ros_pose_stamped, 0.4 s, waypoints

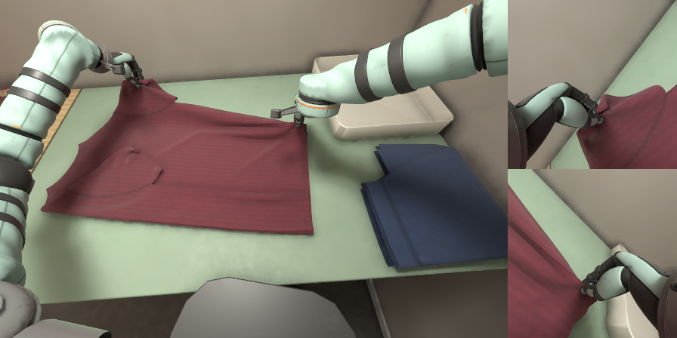R 607 -31 61, 6 0 -100, 100 6 6, 0, tips 13 30 105, 18 41 105, 2 39 105. L 664 451 105, 12 1 -99, -99 -3 -12, 0, tips 14 -33 105, 19 -45 105, 4 -41 106. Base. Camera 183 14 475, 52 11 -85, 15 -99 -3
right_pose: {position: {x: 0.6069, y: -0.0313, z: 0.0611}, orientation: {x: 0.687, y: 0.726, z: 0.018, w: 0.021}}
right_gripper: {position: 0.0000}
right_thumb: {thumb_x: 0.0134, thumb_y: 0.0300, thumb_z: 0.1049}
right_index: {index_x: 0.0179, index_y: 0.0410, index_z: 0.1051}
right_middle: {middle_x: 0.0021, middle_y: 0.0393, middle_z: 0.1050}
left_pose: {position: {x: 0.6639, y: 0.4512, z: 0.1055}, orientation: {x: -0.718, y: 0.694, z: -0.039, w: 0.044}}
left_gripper: {position: 0.0000}
left_thumb: {thumb_x: 0.0138, thumb_y: -0.0330, thumb_z: 0.1049}
left_index: {index_x: 0.0189, index_y: -0.0447, index_z: 0.1047}
left_middle: {middle_x: 0.0038, middle_y: -0.0411, middle_z: 0.1058}
base: {forward: 0.0000, left: 0.0000, turn_left: 0.000}

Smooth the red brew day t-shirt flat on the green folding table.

right_pose: {position: {x: 0.5991, y: -0.0324, z: 0.0677}, orientation: {x: 0.687, y: 0.726, z: 0.018, w: 0.021}}
right_thumb: {thumb_x: 0.0173, thumb_y: 0.0631, thumb_z: 0.0876}
right_index: {index_x: 0.0149, index_y: 0.0191, index_z: 0.0925}
right_middle: {middle_x: 0.0049, middle_y: 0.0295, middle_z: 0.0992}
left_pose: {position: {x: 0.6430, y: 0.4507, z: 0.1234}, orientation: {x: -0.718, y: 0.693, z: -0.050, w: 0.051}}
left_thumb: {thumb_x: 0.0170, thumb_y: -0.0657, thumb_z: 0.0861}
left_index: {index_x: 0.0158, index_y: -0.0268, index_z: 0.0955}
left_middle: {middle_x: 0.0046, middle_y: -0.0294, middle_z: 0.0990}
base: {forward: 0.0001, left: 0.0000, turn_left: 0.000}
